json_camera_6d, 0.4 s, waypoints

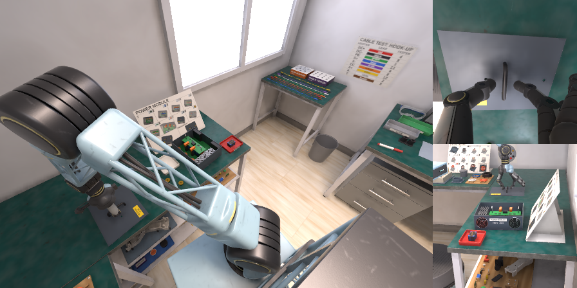R -503 313 833, -4 67 75, -72 -54 44, 37, tips 0 -31 176, 30 125 157, 0 29 178, -30 125 157. Camera 862, 0 -69 -73
{"arm": {"position": [-0.503, 0.313, 0.833], "rotation": [-0.690, 0.521, -0.503, -0.723, -0.535, 0.437], "gripper": 0.037, "thumb": [0.000, -0.031, 0.176], "index": [0.030, 0.125, 0.157], "middle": [0.000, 0.029, 0.178], "ring": [-0.030, 0.125, 0.157]}}

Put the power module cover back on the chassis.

{"arm": {"position": [-0.503, 0.313, 0.833], "rotation": [-0.689, 0.528, -0.496, -0.723, -0.535, 0.436], "gripper": 0.023, "thumb": [0.000, -0.023, 0.176], "index": [0.030, 0.125, 0.157], "middle": [0.000, 0.022, 0.178], "ring": [-0.030, 0.125, 0.156]}}
